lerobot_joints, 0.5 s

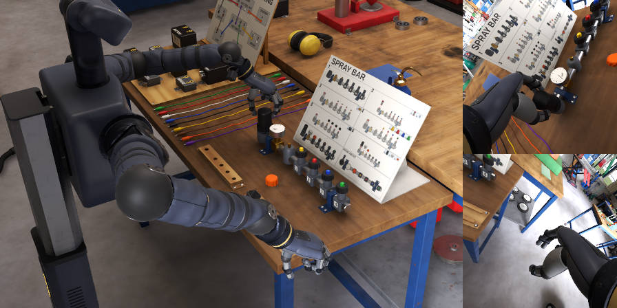R joints 35 120 -69 132 47 -25 63, 337 -467 982, 1 1 -100, 98 -18 1, 48, tips 15 15 125, 24 78 125, 6 78 126, -10 40 66, -21 39 59. L joints 60 46 -58 92 66 -63 5, 612 206 978, 0 0 -100, -83 55 1, 46, tips 16 -17 125, 24 -78 125, 6 -78 126, -10 -42 60, -22 -40 54. Torso joints 740. Base. Camera -232 -1348 1985, 35 76 -55, 89 -45 -5
{"right_j1.pos": 35.2, "right_j2.pos": 119.8, "right_j3.pos": -68.9, "right_j4.pos": 132.4, "right_j5.pos": 46.8, "right_j6.pos": -24.5, "right_j7.pos": 63.3, "right_grip.pos": 50, "right_thumb_x.pos": 15.2, "right_thumb_y.pos": 15.3, "right_thumb_z.pos": 124.7, "right_index_x.pos": 23.7, "right_index_y.pos": 78.1, "right_index_z.pos": 125.4, "right_middle_x.pos": 6.4, "right_middle_y.pos": 78.3, "right_middle_z.pos": 125.6, "right_ring_x.pos": -9.6, "right_ring_y.pos": 40.3, "right_ring_z.pos": 65.7, "right_little_x.pos": -21.0, "right_little_y.pos": 39.4, "right_little_z.pos": 59.3, "left_j1.pos": 59.7, "left_j2.pos": 46.4, "left_j3.pos": -57.7, "left_j4.pos": 92.5, "left_j5.pos": 66.5, "left_j6.pos": -63.2, "left_j7.pos": 5.4, "left_grip.pos": 48, "left_thumb_x.pos": 15.6, "left_thumb_y.pos": -16.7, "left_thumb_z.pos": 124.6, "left_index_x.pos": 24.2, "left_index_y.pos": -77.7, "left_index_z.pos": 125.4, "left_middle_x.pos": 6.2, "left_middle_y.pos": -77.9, "left_middle_z.pos": 125.7, "left_ring_x.pos": -10.1, "left_ring_y.pos": -41.5, "left_ring_z.pos": 60.4, "left_little_x.pos": -21.7, "left_little_y.pos": -40.1, "left_little_z.pos": 54.5, "t1.pos": 740.0, "forward.pos": 0.0, "left.pos": 0.0, "turn_left.pos": 0.0}

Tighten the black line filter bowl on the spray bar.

{"right_j1.pos": 35.2, "right_j2.pos": 119.9, "right_j3.pos": -68.8, "right_j4.pos": 132.5, "right_j5.pos": 47.0, "right_j6.pos": -24.5, "right_j7.pos": 63.2, "right_grip.pos": 49, "right_thumb_x.pos": 14.9, "right_thumb_y.pos": 15.7, "right_thumb_z.pos": 124.9, "right_index_x.pos": 23.6, "right_index_y.pos": 77.4, "right_index_z.pos": 125.4, "right_middle_x.pos": 6.3, "right_middle_y.pos": 78.3, "right_middle_z.pos": 125.6, "right_ring_x.pos": -9.7, "right_ring_y.pos": 40.5, "right_ring_z.pos": 65.7, "right_little_x.pos": -20.7, "right_little_y.pos": 39.4, "right_little_z.pos": 59.3, "left_j1.pos": 57.2, "left_j2.pos": 36.4, "left_j3.pos": -56.1, "left_j4.pos": 98.9, "left_j5.pos": 31.0, "left_j6.pos": -91.6, "left_j7.pos": 65.7, "left_grip.pos": 39, "left_thumb_x.pos": 14.9, "left_thumb_y.pos": -21.2, "left_thumb_z.pos": 124.6, "left_index_x.pos": 23.2, "left_index_y.pos": -73.2, "left_index_z.pos": 125.5, "left_middle_x.pos": 6.2, "left_middle_y.pos": -72.2, "left_middle_z.pos": 125.7, "left_ring_x.pos": -10.0, "left_ring_y.pos": -40.4, "left_ring_z.pos": 65.9, "left_little_x.pos": -20.9, "left_little_y.pos": -38.7, "left_little_z.pos": 58.9, "t1.pos": 739.1, "forward.pos": 0.0, "left.pos": 0.0, "turn_left.pos": 0.0}
